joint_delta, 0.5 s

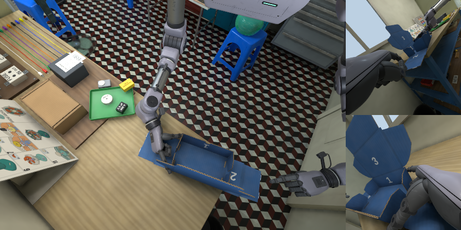R joints -9 -2 96 65 -50 -2, 437 -58 833, 4 91 -41, 100 -4 1, 96, tips 15 -30 115, 29 132 109, 5 40 64, -11 38 58, -27 36 53. L joints 0 40 73 114 -69 -96, 419 365 821, 25 -46 -85, -41 74 -53, 0, tips 33 -78 94, 26 -110 121, 5 -40 64, -11 -37 59, -27 -36 55. Torso joints 520. Base. Camera 613 -64 1506, -44 -8 -89, -30 95 6

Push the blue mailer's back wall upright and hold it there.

R500500497503501498500t499498498i500499501m500500500r500500500l500501503 L498499500502503497500t500500500i500500500m500500500r500500500l500500500 B500500500
